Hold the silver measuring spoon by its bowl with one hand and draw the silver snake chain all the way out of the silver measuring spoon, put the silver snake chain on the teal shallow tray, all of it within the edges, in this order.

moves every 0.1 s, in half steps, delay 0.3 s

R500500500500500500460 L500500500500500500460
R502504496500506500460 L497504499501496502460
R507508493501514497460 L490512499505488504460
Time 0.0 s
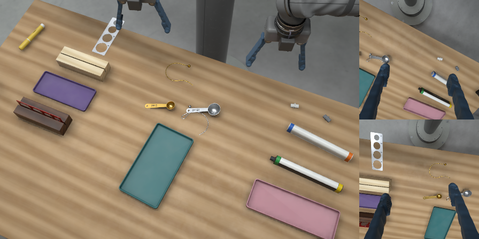C565 R466720425500600500599500488124e394659468 L556720392500600500599500488124e635675409

R513516487501526494460 L482522497509478506500
R519520481502536492460 L474530495513468510500
R520526476502544492460 L471536494515462512460
R524528474503546489460 L468538494516460514500
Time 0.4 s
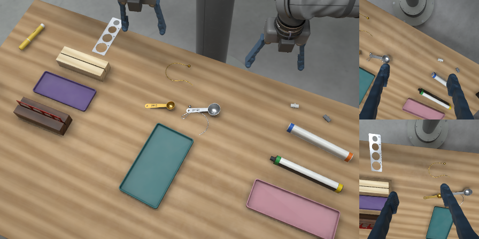C565 R467721424501600500598499481084e394660467 L554722392498600502600502494106e634677409

R524528474503548489468 L467538492516460514500
R524528474501548490500 L465538493516458514500
R524528474501548490500 L467538492516458514500
R524528474501548490500 L468538494516458514500
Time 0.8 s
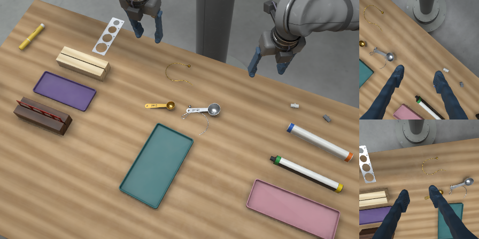C565 R471726420507600501590494456034e395666463 L549728391489599510598509517066e633684408

R522528475503548489500 L468538494516460514500
R522528475503548489500 L465538493516460514500
R524528474501546490500 L467538492516458514500
R524528474502546492500 L465538493516458514500
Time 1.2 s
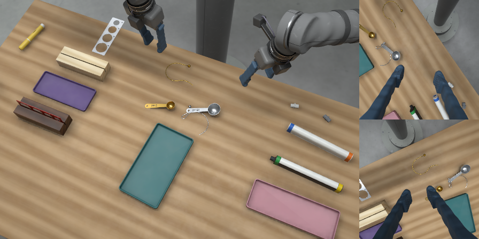C565 R475730416513599499573490432034e396672461 L543735389479597515590513542066e633691408

R524528474502548492500 L467538492516458514500
R524528474503548489500 L467538492516460514500
R524528474501548490500 L467538492516460514500
R524528474501548490500 L467538492516458514500
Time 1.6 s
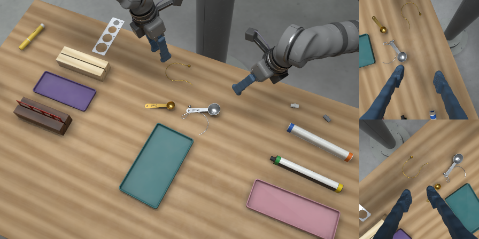C565 R479735411517598497551488415034e398678458 L537741388467593518576515564066e634698409

R524528474501548490500 L467538492516458514500
R523528472501548490500 L467538492516458514500
R521526473501546490500 L466536490514458515500
R521528473501546490500e512546493 L466538490516458514500
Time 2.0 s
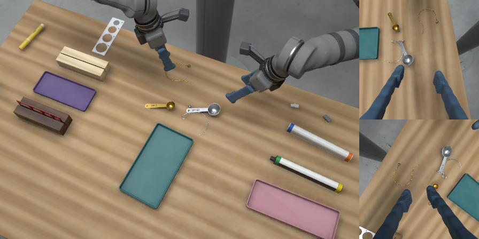C565 R483740407521597492524487404034e399684457 L532748387456588517557512581066e634705412

R521528473503548489500 L468536489516460514500
R524528474503548489500 L469538491516460514500
R524528474501548490500 L469534491513462513500
R524528474501548490500 L472532493512464512500
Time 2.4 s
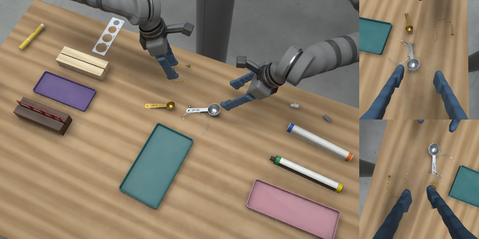C565 R487745402524596487495488401034e401691455 L526754385446583513535508594066e635711415

R521528473501548490500 L477524493511470510500
R523528472501548490500 L482520494507478507500
R523526472502548492500 L489512497505486504500
R521528473502548492500
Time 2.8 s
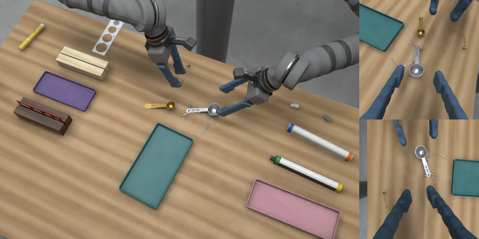C565 R491749397526595481467491406034e404698454 L521760384438578507514502599066e635717417

R521528473504546491500 L499502498
R522528475501546490500
R520526476501544490500
R520524479500540493500
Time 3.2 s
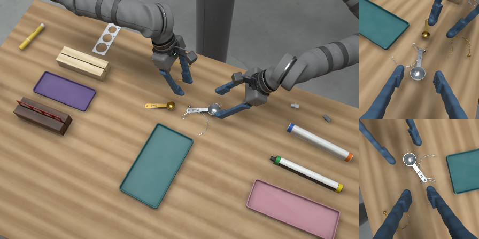C565 R494754393524594476442495419034e408704451 L520761383436577505508500600066e635719418

R515518482500534493500
R512514485501526494500
R506508491500516496500
hold
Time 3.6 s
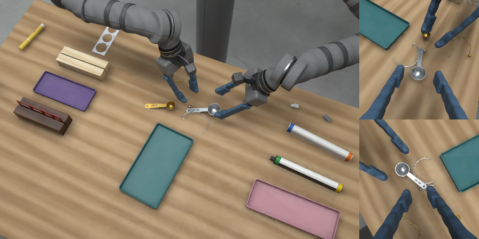C565 R498758389523593471424499436034e412709450 L520761383436577505507500600066e635719418

R502502499
R500500500500502500500
hold
hold
